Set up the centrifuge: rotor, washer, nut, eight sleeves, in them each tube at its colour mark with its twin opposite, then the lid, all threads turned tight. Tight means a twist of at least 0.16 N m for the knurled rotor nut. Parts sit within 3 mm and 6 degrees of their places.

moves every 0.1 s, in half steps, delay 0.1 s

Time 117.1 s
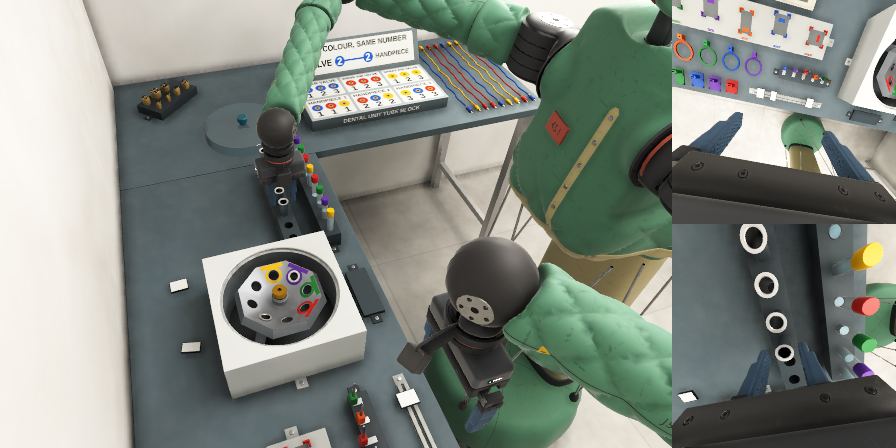C546 R471715472500600500595500532039e508623587 L541651322500600500469500595110e651614262

hold
hold
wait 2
R502496498
hold
R502498500
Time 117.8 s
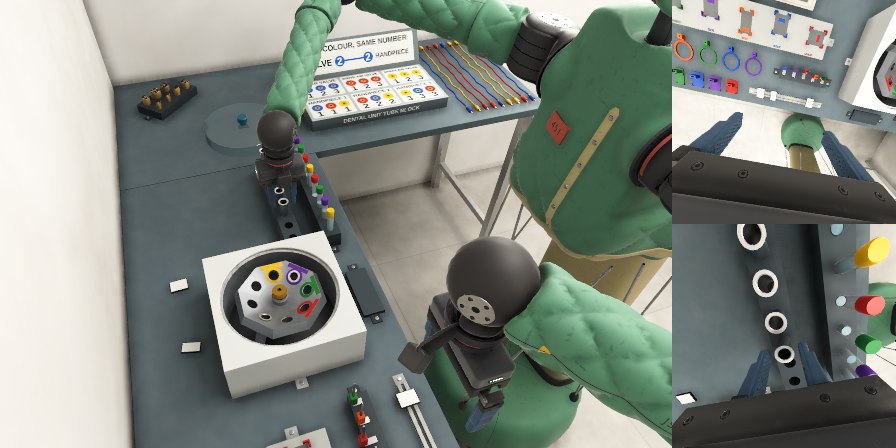C546 R471715471500600500595500532039e508623587 L541651322500600500468500595110e651614262

hold
hold
R502498502500500500461
hold
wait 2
R502494502
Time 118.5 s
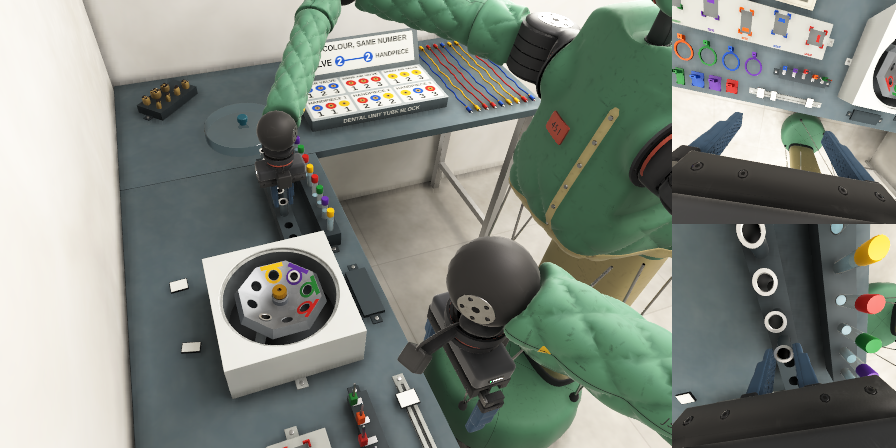C546 R471716471500600500595500532025e507623587 L541651322500600500469500595110e651614262

R502484502
R502468502
R502444502e500478498
R502422500e502468500
R502406492502500502500e495464486
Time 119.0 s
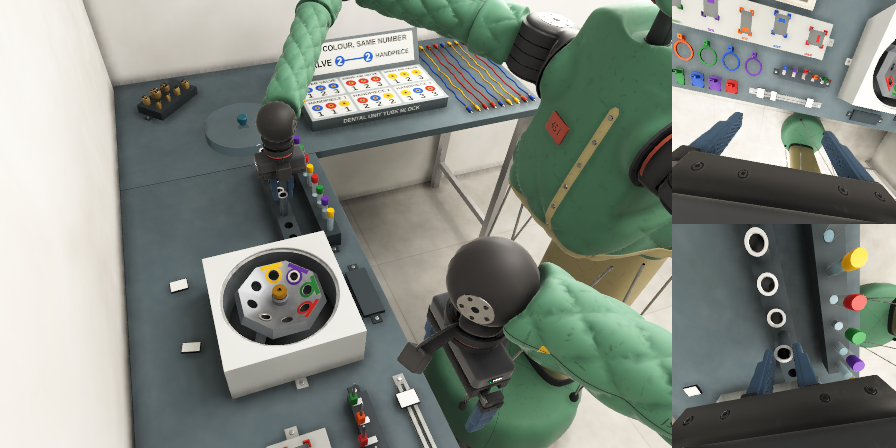C546 R471705471500600500595500532025e509619588 L541651322500600500469500595110e651614262

R503406478506500502500e484462469
R503422448510500503500e465458436
R504442422514500505500e447460399
R505454406518500505500e442460381
R509458401520500507500e445460371
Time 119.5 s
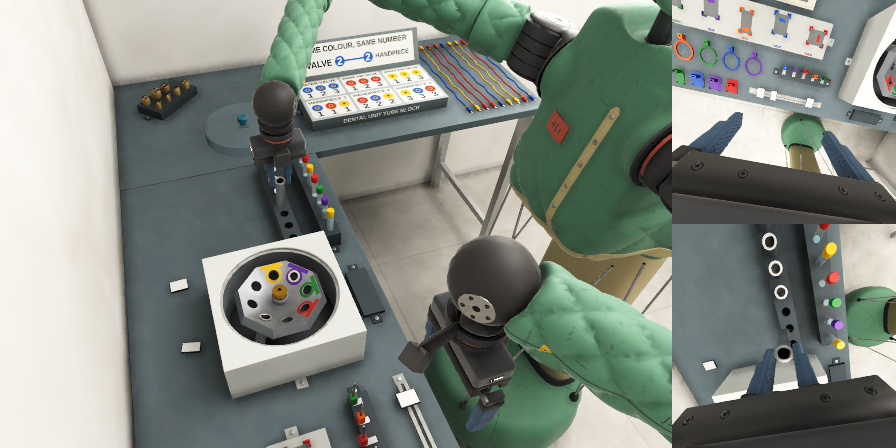C546 R471687456497599510595500532025e500607571 L541651322500600500468500595110e650614262

R509466401520500507500e451464364
R509474401518498507500e457472358
R509488399520498507500e460480350
R507500398520500509500e466490344
R507504398520500509500e476492343
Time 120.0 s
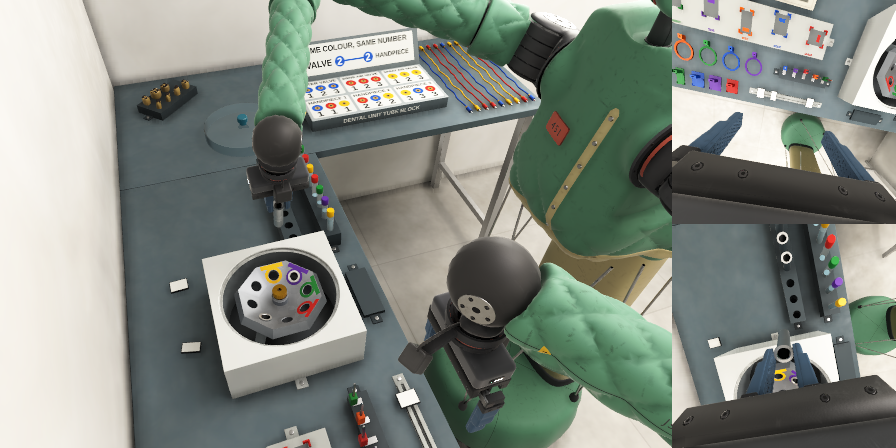C546 R473682429490595529595500532025e490599536 L541651322500600500469500595110e650614262

R507506396520500509500
R507504400520500507500
R507506406518500507500
R504516428514500507500
R502528454510500505500
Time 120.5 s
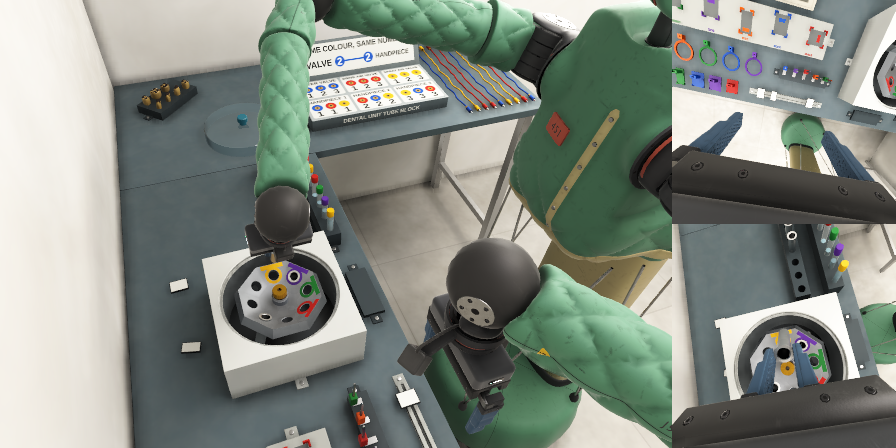C546 R474685404485588544595500532025e489598505 L541651322500600500469500595110e650614262

R501534484
R500532502
R500520508
hold
hold
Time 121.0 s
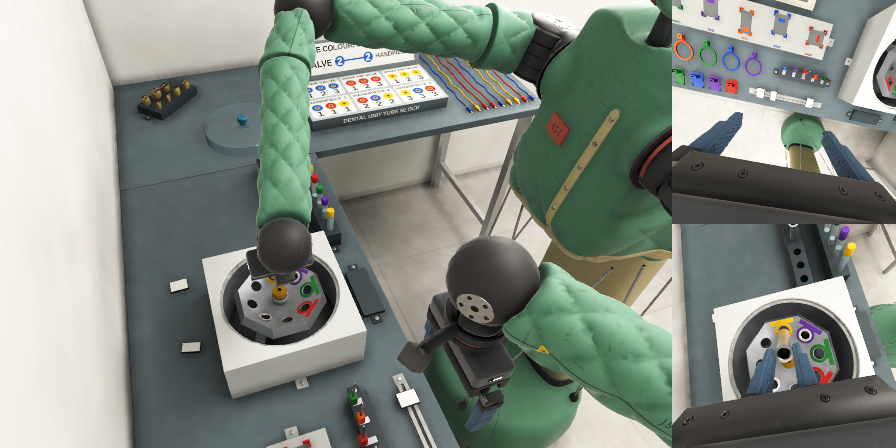C546 R474692401484587547595500532025e488603495 L541651323500600500469500595110e650614262

hold
R500506506
R497516514
R493530522e496522496
R493540528e496522498
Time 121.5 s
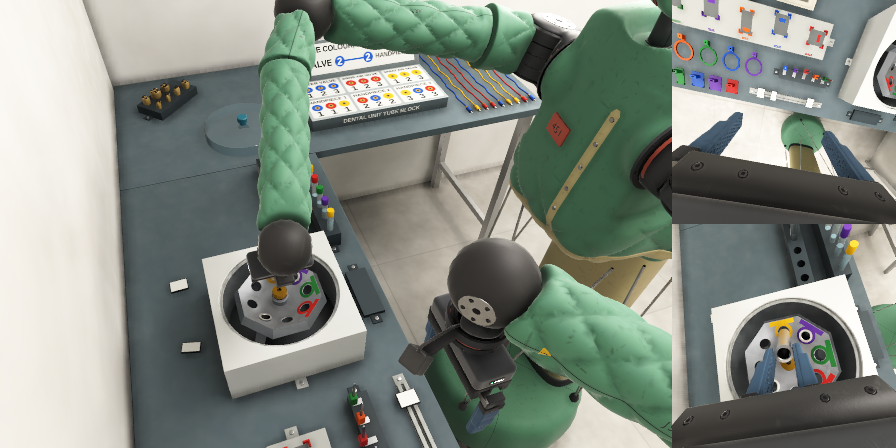C546 R474695402484587547595500532025e488604496 L541651322500600500468500595110e650614262

R492554532e494532500
R490560537e492542504
R492548530e492542506
R495534524e494534502
R497520514
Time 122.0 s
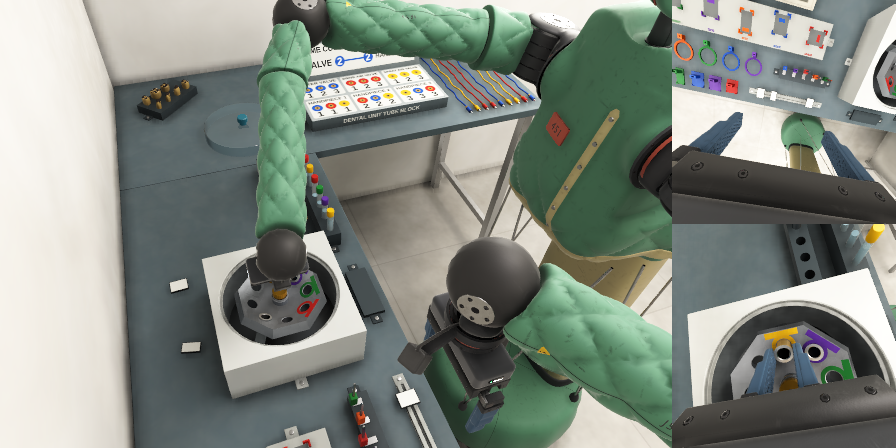C546 R471708409484587547595500532025e487609500 L541651322500600500468500595110e650614262

R498508508500500502510
R500500504500500502505
R502498502500500500500
hold
hold
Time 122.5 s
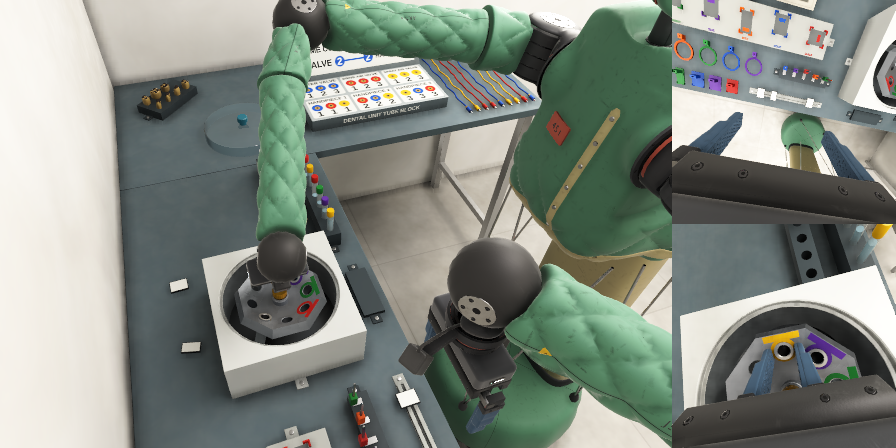C546 R471711410483586548595500532030e486611501 L541651322500600500468500595110e650614262

hold
hold
R504482498
R506466492500500500509
R506450496498500500500
R507444512496500498500
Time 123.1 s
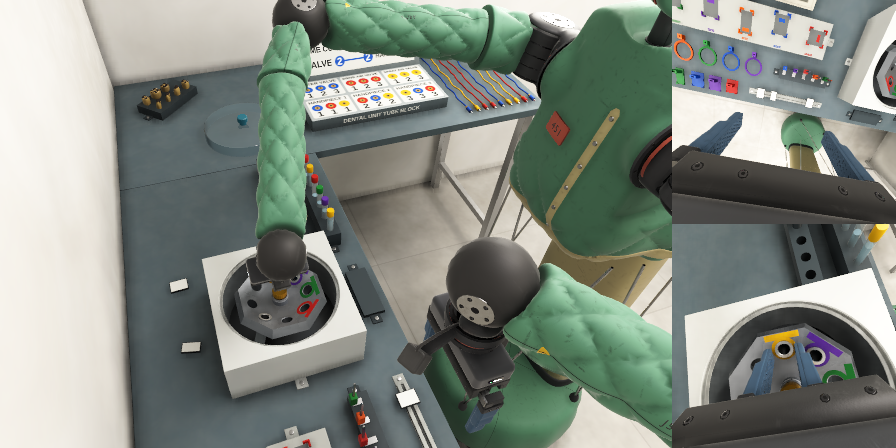C546 R471708409484586548595500532031e487610500 L541651322500600500469500595110e650614262

R503460548492500496500
R496482582486500497500
R494496606484500495500
R494498612482500493500e509506624
R496498610482500493500
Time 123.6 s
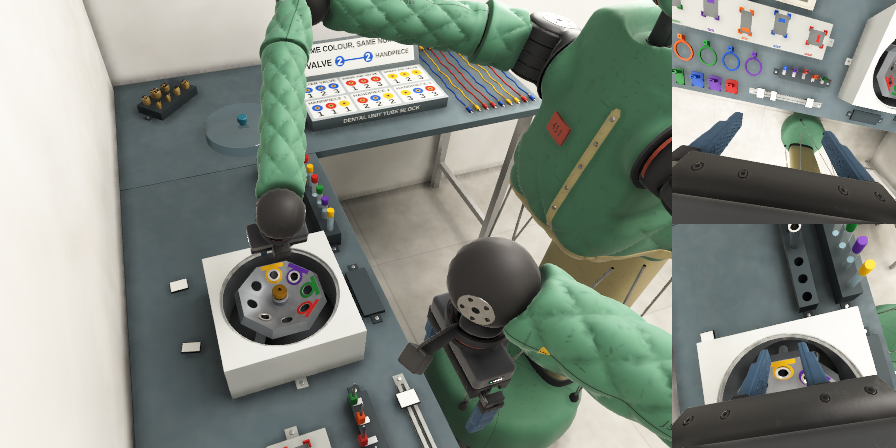C546 R471700426486591538595501532039e488605528 L541651323500600500469500595110e650614262

R496498608484500495500
R496498608484500495500
R494498608484500493500
R494498610482500493500e542520624
R494498610484500493500e548518618
